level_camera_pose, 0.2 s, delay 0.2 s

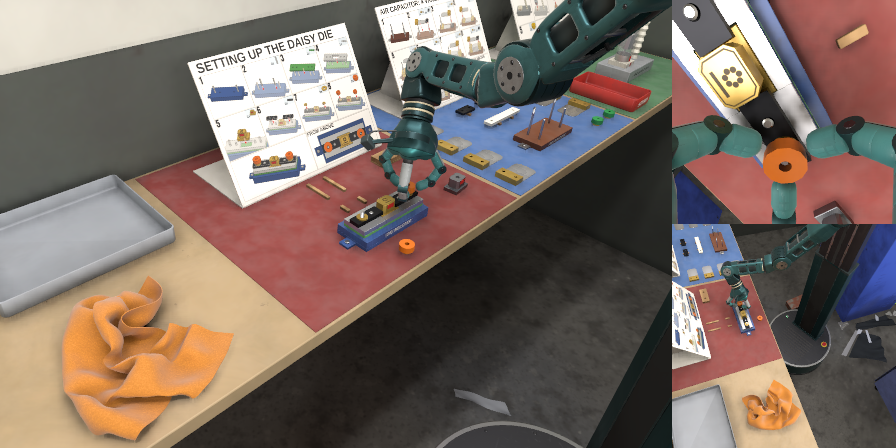R 162 604 935, 0 100 0, 29 0 96, 35, tips 0 -26 137, 23 13 136, -22 13 136. Base. Camera 656, 2 59 80, 100 -3 0
R540651484500600500529500596035t500500500i500500500m500500500 B500500500

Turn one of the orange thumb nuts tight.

R540651484500600500529500596010t500508499i492496499m507496499
